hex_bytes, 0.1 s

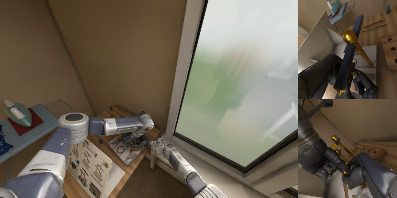R -110 673 382, -97 13 -23, -23 0 97, 9, tips 15 29 124, 16 63 125, 6 43 73, -10 40 65, -21 39 58. L -113 668 382, 7 100 -1, 100 -7 -2, 9, tips 16 -31 124, 16 -64 125, 6 -45 62, -10 -42 56, -22 -42 51. Base. Head 4 39. Camera 1543, 0 64 77, 100 0 0

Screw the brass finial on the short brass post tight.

7F77FF7FF7E6818804FFF8008008008008008008008027F18018007EF80A8017F08008008008047F981EFFF800800800800800800800800800800800800800800800800800800800800
